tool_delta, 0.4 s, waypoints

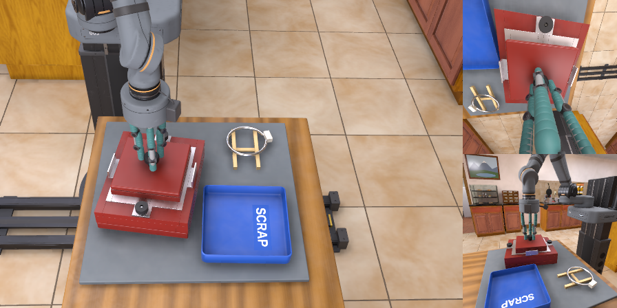R -140 906 830, 0 100 0, -73 0 -68, 35. Base. Camera 1895, 3 73 68, 100 -5 0

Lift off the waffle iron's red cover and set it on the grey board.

R495492448500500500490 B500500500
